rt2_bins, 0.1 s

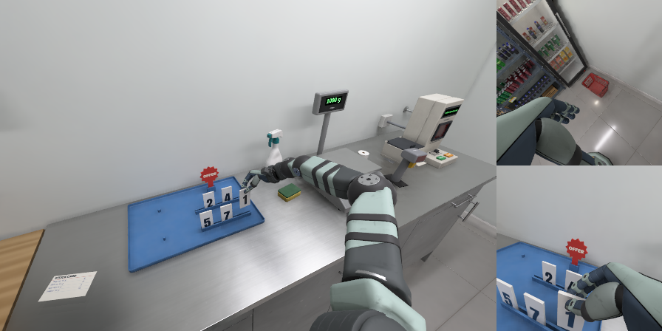R 553 -521 1056, 25 60 -76, 93 -37 0, 0, tips 12 33 105, 20 46 105, 5 47 105, -8 34 49. L 201 475 1459, 36 5 -93, 83 -47 30, 81, tips 13 10 103, 18 -89 104, 3 -89 105, -11 -90 102. Base. Head -47 33. Camera 114 -67 1576, 57 -61 -54, -73 -68 0

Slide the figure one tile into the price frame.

0 124 134 140 128 128 120 255 128 128 128 128 128 128 128 128 128 128 128 128 128 128 128 128 128 128 0 128 128 128 128 128 128 128 128 128 128 128 128 128 128 128 128 128
